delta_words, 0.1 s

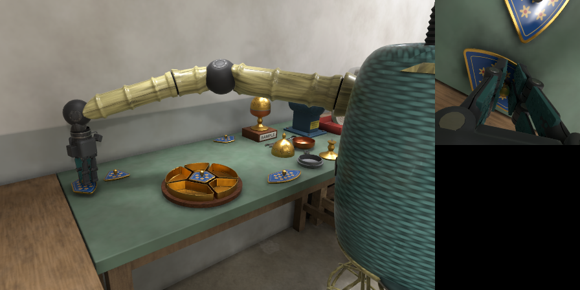R -453 462 944, -1 100 0, 78 1 -62, 13. Base. Camera 499, 0 34 94, 100 1 0

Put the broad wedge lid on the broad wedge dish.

R right 15 up 24 away 1 close 13 B500500500
